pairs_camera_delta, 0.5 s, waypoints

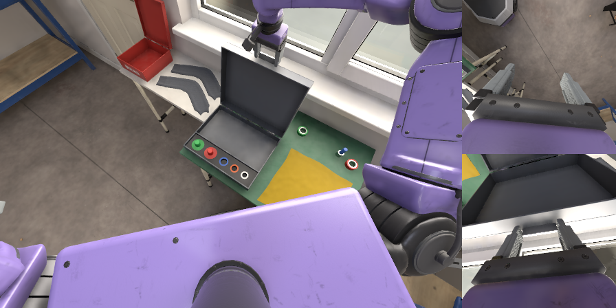R 127 -338 611, 16 18 97, -82 -52 23, 70. L -588 131 397, 0 41 91, -98 18 -8, 94. Base. Head -11 66. Camera 763, 0 -41 -91

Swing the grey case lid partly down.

R: position x=-78 y=+105 z=-40 rotation rx=-11.6 ry=-7.5 rz=+3.4 grip=-8 | L: position x=-1 y=+1 z=+0 rotation rx=+0.1 ry=+0.0 rz=+0.0 | base forward=+0 left=+0 turn_left=+0.0
